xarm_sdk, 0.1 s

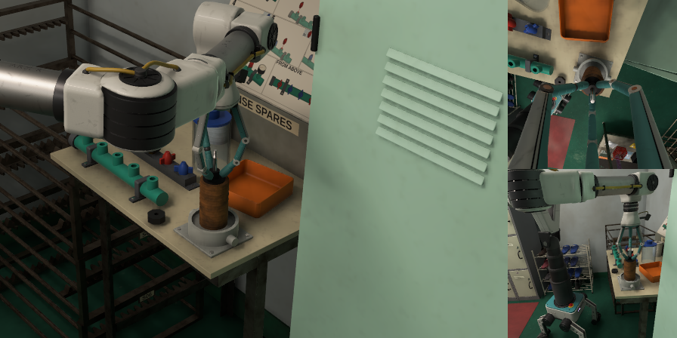R 568 -158 149, 0 0 -100, 7 -100 0, 17, tips 0 -15 199, 13 8 200, -13 7 199. Base. Camera 63 -1421 951, 36 78 -50, 92 -40 5
arm.set_servo_cartesian([567.9, -157.8, 149.4, -179.8, -0.1, 4.3])
arm.set_gripper_position(84)
arm.move_thumb(0.0, -14.9, 199.4)
arm.move_index(13.1, 7.8, 199.9)
arm.move_middle(-13.0, 7.3, 199.3)
base.move(0.0, 0.0, 0.0)

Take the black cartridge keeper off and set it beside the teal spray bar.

arm.set_servo_cartesian([568.0, -157.9, 175.1, -179.8, -0.1, 4.3])
arm.set_gripper_position(2)
arm.move_thumb(0.0, -2.9, 195.4)
arm.move_index(-0.9, -0.3, 193.9)
arm.move_middle(1.0, -0.7, 194.3)
base.move(-0.1, 0.1, 0.0)
